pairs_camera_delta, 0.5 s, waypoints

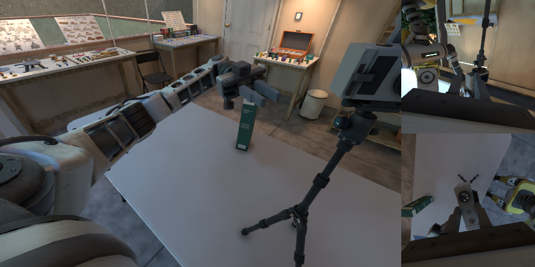R 241 -102 196, 0 79 61, -15 61 -78, 34. L 137 -74 360, 39 56 -73, 91 -37 20, 26. Base. Camera 624, 0 -79 -61

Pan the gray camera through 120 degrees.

R: position x=+0 y=+0 z=+0 rotation rx=+0.0 ry=-0.2 rz=+0.0 grip=+24 | L: position x=+0 y=+0 z=+0 | base forward=+0 left=+0 turn_left=+0.0
